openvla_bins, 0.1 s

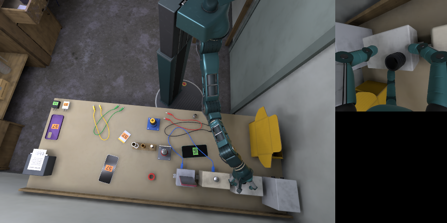R 408 376 887, 37 67 64, -53 -42 74, 67, tips 0 -39 152, 40 23 152, -35 20 152. Base. Camera 1072, 1 -30 -95

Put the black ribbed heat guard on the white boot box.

128 125 120 128 128 128 112 128 128 128 125 126 128 129 128 128 128 128 128
